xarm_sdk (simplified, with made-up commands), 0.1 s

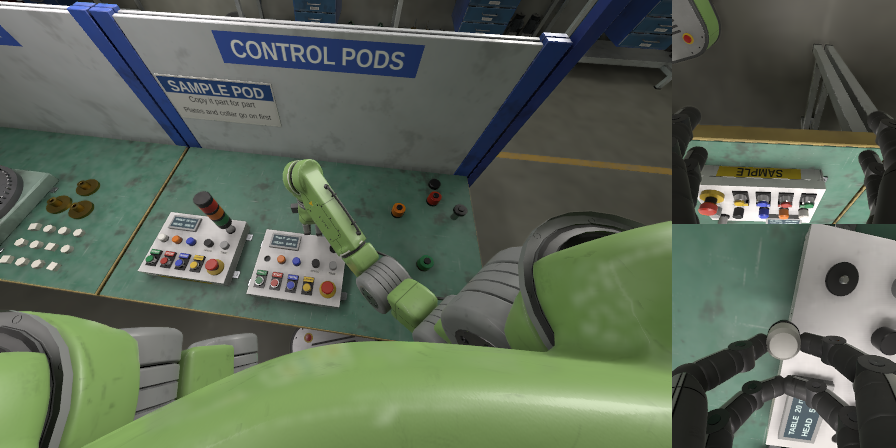R 447 2 111, 0 -1 -100, -99 11 0, 19, tips 18 -17 146, 18 18 146, -18 5 141, -18 -5 141. L 151 576 124, 31 -9 -95, 28 96 0, 126, tips 18 74 147, 18 -74 147, -18 -74 147, -18 74 147. Base. Head -10 62. Camera 95 -9 777, 46 -8 -88, -18 -98 0
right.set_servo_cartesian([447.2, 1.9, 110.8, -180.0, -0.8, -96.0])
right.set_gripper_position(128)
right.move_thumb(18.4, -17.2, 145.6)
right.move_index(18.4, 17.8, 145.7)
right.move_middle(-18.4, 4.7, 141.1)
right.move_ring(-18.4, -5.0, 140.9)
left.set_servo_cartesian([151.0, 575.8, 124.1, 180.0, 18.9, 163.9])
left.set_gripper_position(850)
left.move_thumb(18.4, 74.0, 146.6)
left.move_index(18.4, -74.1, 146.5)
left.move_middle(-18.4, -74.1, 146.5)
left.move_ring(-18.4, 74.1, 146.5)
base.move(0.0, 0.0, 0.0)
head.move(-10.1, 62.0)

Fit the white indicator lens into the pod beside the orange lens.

right.set_servo_cartesian([430.9, 66.0, 114.1, -180.0, -0.3, -97.0])
right.set_gripper_position(29)
right.move_thumb(18.4, 11.8, 130.5)
right.move_index(18.4, -23.2, 121.7)
right.move_middle(-18.4, -20.4, 125.1)
right.move_ring(-18.4, 20.0, 124.9)
left.set_servo_cartesian([151.0, 575.9, 123.9, 180.0, 19.0, 163.9])
